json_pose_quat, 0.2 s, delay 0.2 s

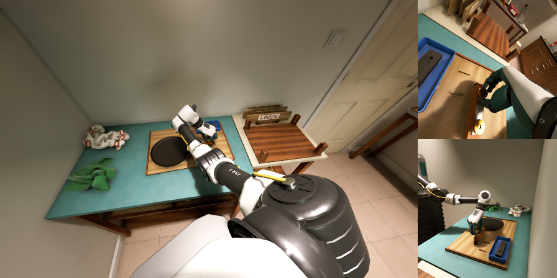R 505 -407 874, 0 0 -100, -64 -77 0, 20, tips 15 27 124, 23 65 125, 5 60 123, -10 43 56, -22 42 51. Base. Head -38 47. Camera 63 -53 1493, 53 -42 -74, -62 -79 1
{"arm": {"position": [0.505, -0.407, 0.874], "rotation": [0.001, -0.941, 0.339, -0.002], "gripper": 0.020, "thumb": [0.015, 0.027, 0.124], "index": [0.023, 0.065, 0.125], "middle": [0.005, 0.060, 0.123], "ring": [-0.010, 0.043, 0.056], "little": [-0.022, 0.042, 0.051]}, "base": [0.000, 0.000, 0.000], "head": [-0.667, 0.817]}

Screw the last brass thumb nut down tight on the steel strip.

{"arm": {"position": [0.504, -0.407, 0.876], "rotation": [-0.001, -0.991, 0.136, 0.000], "gripper": 0.026, "thumb": [0.015, 0.025, 0.124], "index": [0.023, 0.068, 0.125], "middle": [0.005, 0.064, 0.123], "ring": [-0.011, 0.043, 0.056], "little": [-0.021, 0.041, 0.051]}, "head": [-0.665, 0.816]}
